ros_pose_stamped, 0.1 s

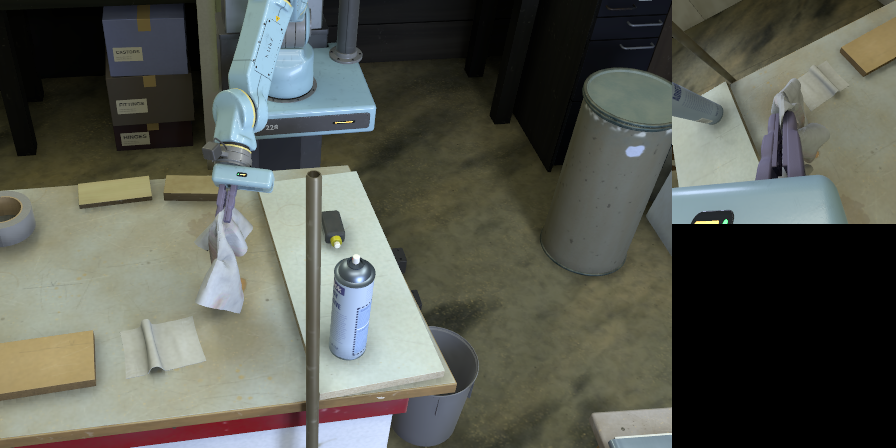R 738 -212 1065, 79 -26 -56, -31 -95 1, 2. Base. Camera 1818 -280 2034, -72 18 -67, 19 98 6
pose: {position: {x: 0.7385, y: -0.2118, z: 1.0649}, orientation: {x: 0.872, y: -0.135, z: 0.465, w: 0.076}}
gripper: {position: 0.0022}
base: {forward: 0.0000, left: 0.0000, turn_left: 0.000}

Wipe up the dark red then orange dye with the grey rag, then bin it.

pose: {position: {x: 0.7398, y: -0.2116, z: 1.0639}, orientation: {x: 0.872, y: -0.131, z: 0.466, w: 0.074}}
gripper: {position: 0.0000}
